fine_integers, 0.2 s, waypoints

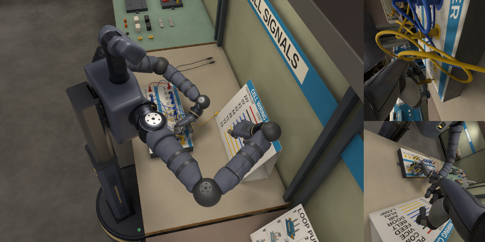R 387 -391 290, 24 12 -96, -40 92 1, 13, tips 18 27 107, 18 67 107, 7 43 74, -10 40 66, -22 39 60. L 255 -149 74, -40 -71 -58, 87 -49 0, 0, tips 17 -35 106, 18 -56 109, 7 -45 62, -10 -43 55, -22 -42 51. Base. Camera -223 -896 1385, 33 52 -79, 85 -52 1
38664,-39093,29050,-5783,28170,981,1329,1766,2706,10665,1758,6722,10725,660,4348,7411,-1019,4022,6620,-2172,3888,5960,25549,-14911,7364,21112,12318,-10844,3,1663,-3530,10602,1846,-5589,10869,678,-4476,6244,-1009,-4335,5548,-2182,-4151,5078,0,0,0

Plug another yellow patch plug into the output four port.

38727,-39095,29035,-5783,28174,979,1329,1765,2725,10663,1743,6783,10722,660,4349,7421,-1023,4020,6626,-2150,3891,5970,25684,-14865,6786,21223,12488,-10850,59,2013,-5530,9402,2296,-3590,9469,679,-4484,6246,-1019,-4304,5548,-2098,-4062,5150,8,0,2
